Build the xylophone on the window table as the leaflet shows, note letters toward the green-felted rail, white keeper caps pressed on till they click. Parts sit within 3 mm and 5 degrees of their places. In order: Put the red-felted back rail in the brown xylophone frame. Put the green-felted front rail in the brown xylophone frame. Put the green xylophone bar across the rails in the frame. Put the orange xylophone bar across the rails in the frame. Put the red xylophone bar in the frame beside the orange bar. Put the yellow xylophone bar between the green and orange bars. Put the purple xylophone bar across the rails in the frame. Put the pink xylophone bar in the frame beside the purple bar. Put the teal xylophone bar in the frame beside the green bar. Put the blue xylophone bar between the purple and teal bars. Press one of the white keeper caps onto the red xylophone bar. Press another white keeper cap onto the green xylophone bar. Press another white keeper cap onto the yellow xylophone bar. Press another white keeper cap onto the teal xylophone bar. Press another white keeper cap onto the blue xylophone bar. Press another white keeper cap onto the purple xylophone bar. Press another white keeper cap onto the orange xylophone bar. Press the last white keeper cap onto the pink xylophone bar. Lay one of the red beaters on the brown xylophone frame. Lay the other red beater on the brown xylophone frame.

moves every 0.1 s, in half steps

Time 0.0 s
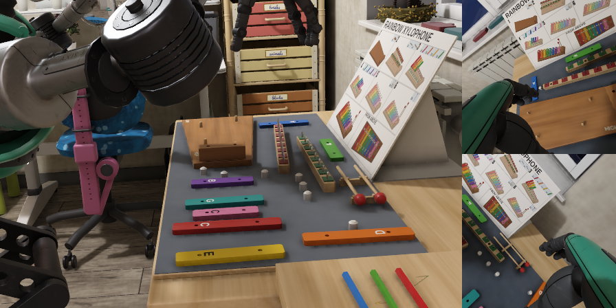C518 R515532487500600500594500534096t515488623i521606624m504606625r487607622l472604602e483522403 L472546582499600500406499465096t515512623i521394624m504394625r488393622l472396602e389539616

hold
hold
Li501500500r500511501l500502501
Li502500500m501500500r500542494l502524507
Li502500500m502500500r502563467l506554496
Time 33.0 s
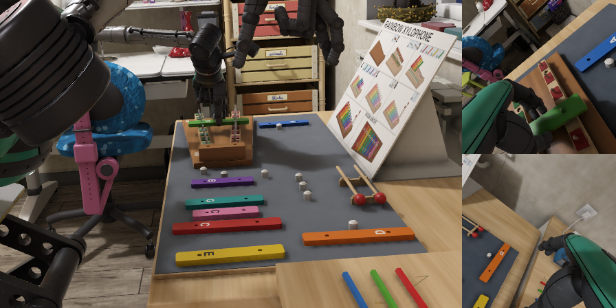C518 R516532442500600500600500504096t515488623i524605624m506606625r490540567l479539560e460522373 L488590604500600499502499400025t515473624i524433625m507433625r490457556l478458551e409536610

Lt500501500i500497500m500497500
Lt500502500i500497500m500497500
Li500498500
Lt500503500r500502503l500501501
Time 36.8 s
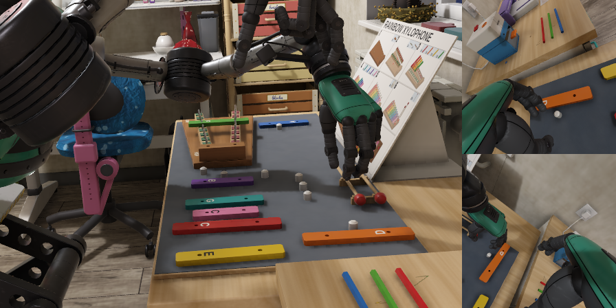C518 R517532442500600500600500503096t515488623i524605624m506606625r490540567l479539560e460522373 L540580474499600500463499593035t515478624i524428626m507428625r490460566l479460559e478554548

L531528422498546499500
L523548439498536499500e504468393
L516556456498526499500e496468410
L512548477499514497500e495480445
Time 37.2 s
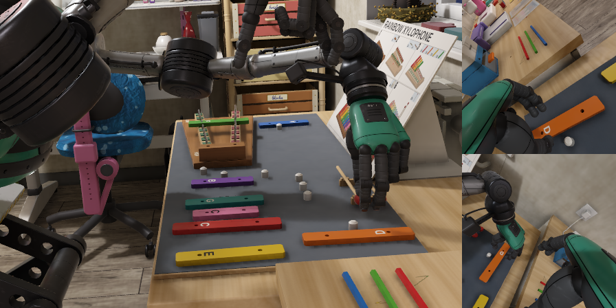C518 R517532442500600500600500503096t515488623i524605624m506606625r490540567l479539560e460522373 L546587457498600499495501600035t515478624i524428626m507428625r490460566l479460559e479547525

L504538493e499500480
L502522501500500500500e500506500
Le502502501
hold
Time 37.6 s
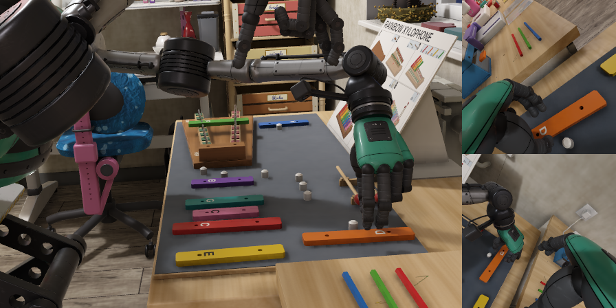C518 R516532442500600500600500504096t515488623i524605624m506606625r490540567l479539560e460522373 L547592456499600499497501600035t515478624i524428626m507428625r490460566l479460559e479547522

hold
hold
L499516502
L500534500t500498500i500502500m500502500e497508498
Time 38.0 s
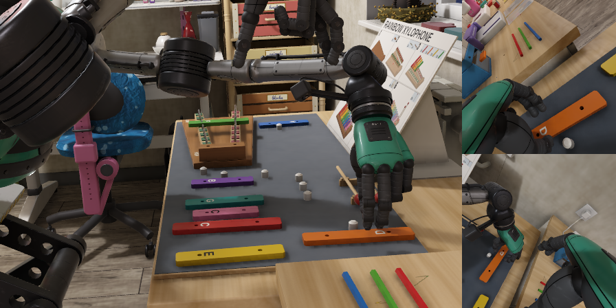C518 R516531442500600500600500504096t515488623i524605624m506606625r490540567l479539560e460522373 L547593456499600499497501600035t515478624i524428626m507428625r490460566l479460559e479547522

L498538499t500497500e498506496
L500526500t500493499i499504499m500504499r500499498l500500499e498502496
Lt500500501i500501500m500501500r500499500l500501500
L500504500t500496499i500503499m500503499r500500499
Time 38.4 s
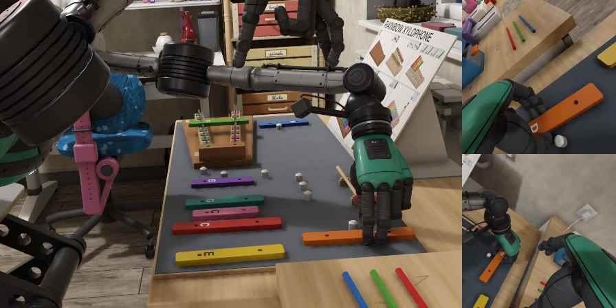C518 R516531442500600500600500504096t515488623i524605624m506606625r490540567l479539560e460522373 L547599456499600499497501600028t515474624i524431625m507431625r490459565l479461559e478548522

Lt500503501i500499501m500499501r500500501l500500501
Lt500498500i500503500m500503500
Lt500497500i500501500m500501500
L500502500t501490498i499504499m499505499r500500497l501500497
Lt501486497i499506499m499506498
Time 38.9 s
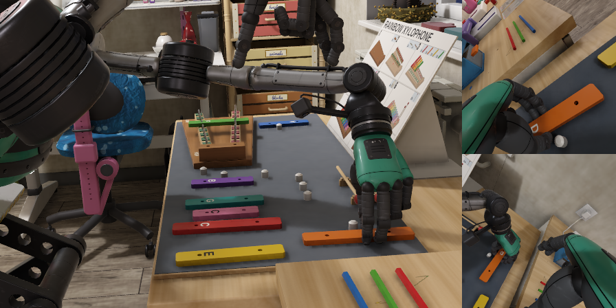C518 R516532442500600500600500504096t515488623i524605624m506606625r490540567l479539560e460522373 L547599456499600499497501600025t515473624i524433625m506433625r490459565l479461559e478548521

Lr500500497
Lt501486496i500506498m500506498r500500497l501500498
Li500507498l501500498
Lr500500497l500500498
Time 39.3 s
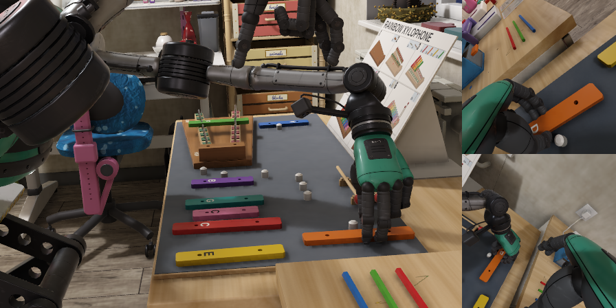C518 R516532442500600500600500504096t515488623i524605624m506606625r490540567l479539560e460522373 L547599456499600499497501600023t515472624i524434625m506434625r490460561l479461555e478548521

Li499506499r500500497l500500498
L499488497
L498464499t500486497r500499498l500499498e506480513
L496438509498496499500
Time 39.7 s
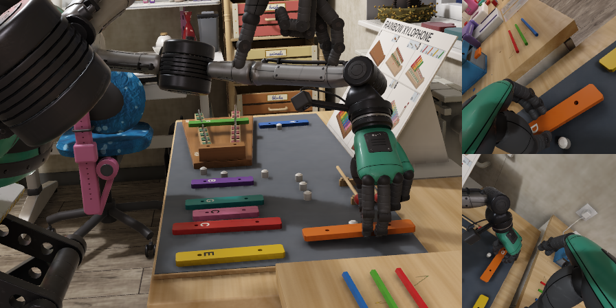C518 R517532442500600500600500503096t515488623i524605624m506606625r490540567l479539560e460522373 L547595456499600499497501600023t515472624i524434625m506434625r490459558l479460553e479546522

L489422531500486500500
L482420550500474500500r499499499l500499499
L473438571500462500500
L466464590500452500500e480484649
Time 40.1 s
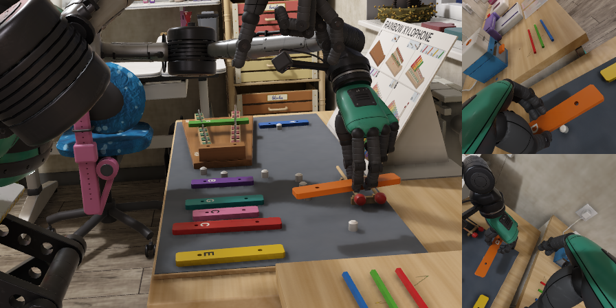C518 R516532442500600500600500504096t515488623i524605624m506606625r490540567l479539560e460522373 L543581467500600500476500597023t515472624i524434625m506434625r490458557l478459552e480542544

L459484604499446502500m500507498r500499499l500499499e464482653
L454492613499440502500
L449500620499436502500
L451498621499434502500
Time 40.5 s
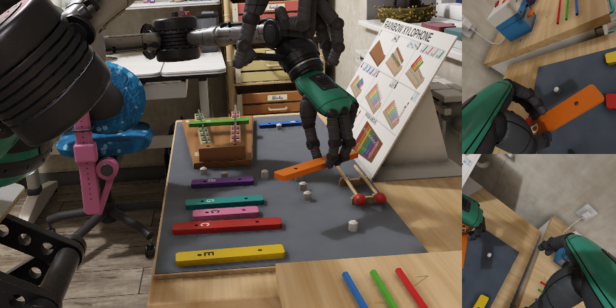C518 R517532442500600500600500504096t515488623i524605624m506606625r490540567l479539560e460522373 L534580491500600499438501578023t515472624i524434625m507433625r490458556l478458551e470539574

L450500622501434503500
L453498622501434503500e419484589
L453498622501434503500e417486577
L453498622501434503500e416490567
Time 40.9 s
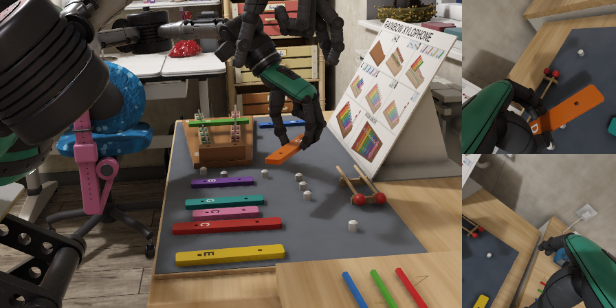C518 R516531442500600500600500504096t515488623i524605624m506606625r490540567l479539560e460522373 L524580516500600499409500542023t515472624i524434625m507433625r490458556l478458551e454536593

L453502625502434501500e416498558
L454500623502434501500e417500549
L454498623502434501500e417498540
L454498623502432504500
